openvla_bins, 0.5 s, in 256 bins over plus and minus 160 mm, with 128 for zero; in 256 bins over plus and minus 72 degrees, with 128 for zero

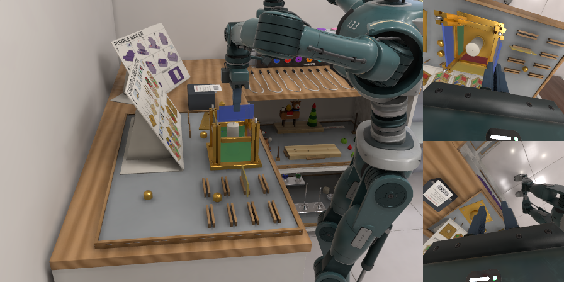R 224 -373 1536, 1 89 46, 97 11 -23, 32. L 73 -99 1169, 1 89 46, 9 45 -89, 3. Base. Camera 665, -1 -89 -46

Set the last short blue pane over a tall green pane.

128 128 128 128 128 128 74 128 133 130 128 128 128 0 128 128 128
